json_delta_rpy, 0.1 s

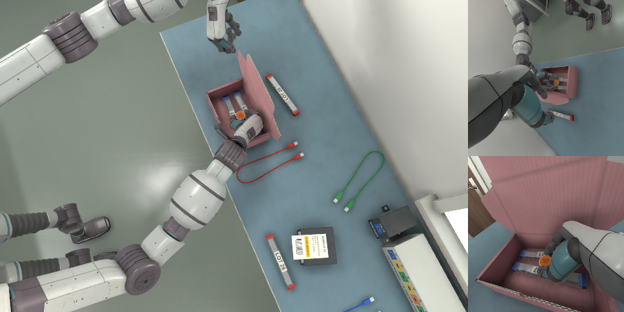R 904 157 838, -4 66 -75, 100 5 0, 19, tips 24 31 154, 23 85 155, 9 55 82. L 943 341 1044, 51 -18 -84, 58 79 19, 23, tips 21 -28 153, 23 -88 155, 9 -54 92. Base. Camera 701 -287 2123, 9 23 -97, 94 -35 1

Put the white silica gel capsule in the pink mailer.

{"right": {"grip": 0.21, "thumb": {"thumb_x": -0.4, "thumb_y": -3.1, "thumb_z": 0.0}, "index": {"index_x": -0.3, "index_y": 3.3, "index_z": -0.1}, "middle": {"middle_x": 0.0, "middle_y": -0.5, "middle_z": 1.5}}}
